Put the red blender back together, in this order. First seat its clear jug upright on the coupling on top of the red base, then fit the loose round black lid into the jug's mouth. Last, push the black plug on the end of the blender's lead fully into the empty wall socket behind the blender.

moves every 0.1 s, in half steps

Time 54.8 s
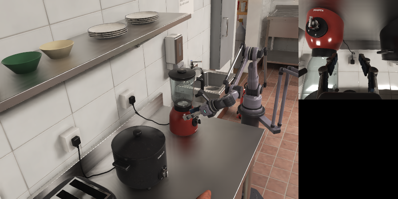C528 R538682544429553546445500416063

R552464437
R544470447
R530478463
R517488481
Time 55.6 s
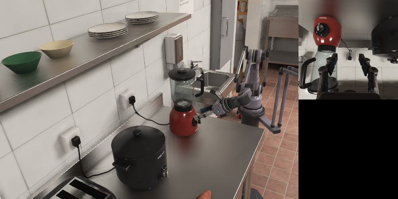C528 R549675532429553546445500416063

R500500500
hold
hold
hold
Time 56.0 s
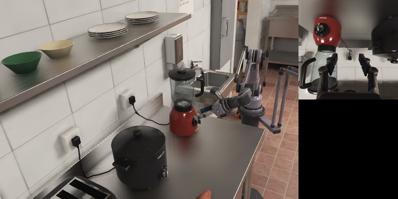C528 R549675532429553546445500416063

done
